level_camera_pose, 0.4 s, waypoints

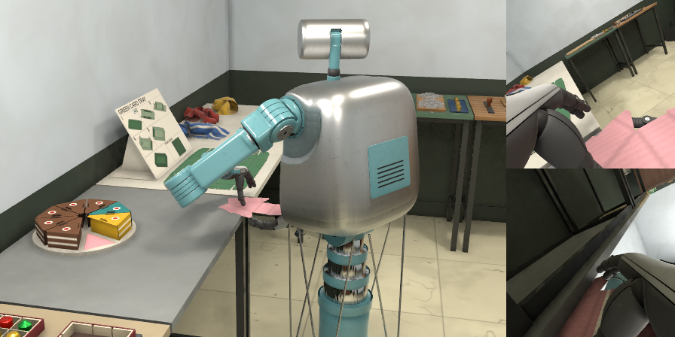R 12 812 1990, -88 -34 33, -36 3 -93, 96, tips 15 -27 114, 21 121 115, 4 121 116. L -22 771 2053, 30 94 15, -28 23 -93, 96, tips 16 7 122, 21 -106 124, 5 -107 126. Base. Camera 1598, 0 31 95, 100 0 0
R503703748412466533464503407096t500500500i500500500m500500500 L494693763530594515472523407096t500500500i500500500m500500500 B500500500

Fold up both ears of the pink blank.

R502694748412466533464503407096 L495694763531594515472524407096t501501500
